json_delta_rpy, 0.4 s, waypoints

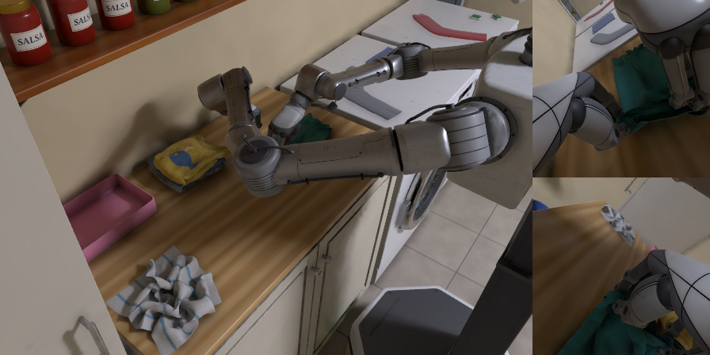R 578 175 76, 13 18 -98, -8 98 17, 0, tips 19 50 131, 26 62 136, 6 60 135, -11 54 132. L 689 181 76, -7 -1 -100, -9 100 0, 0, tips 18 -49 131, 20 -65 135, 6 -62 135, -11 -58 131. Base. Camera -101 976 915, 50 -55 -67, -74 -67 0

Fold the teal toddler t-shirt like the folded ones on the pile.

{"right": {"position": {"x": 1.6, "y": -21.9, "z": 24.1}, "rotation": {"roll": 2.7, "pitch": 0.5, "yaw": 0.0}, "thumb": {"thumb_x": 3.0, "thumb_y": 27.9, "thumb_z": -16.0}, "index": {"index_x": -5.2, "index_y": -23.8, "index_z": -11.1}, "middle": {"middle_x": -0.6, "middle_y": -11.2, "middle_z": -5.4}, "ring": {"ring_x": 0.0, "ring_y": -0.1, "ring_z": 0.0}}, "left": {"position": {"x": 1.3, "y": -21.0, "z": 24.0}, "rotation": {"roll": 2.6, "pitch": 0.7, "yaw": 0.6}, "thumb": {"thumb_x": 3.0, "thumb_y": -27.9, "thumb_z": -15.2}, "index": {"index_x": 1.6, "index_y": 23.2, "index_z": -9.9}, "middle": {"middle_x": -0.4, "middle_y": 9.4, "middle_z": -5.0}, "ring": {"ring_x": 0.0, "ring_y": 0.1, "ring_z": 0.0}}, "base": {"forward": 0.3, "left": -0.1, "turn_left": 0.0}}
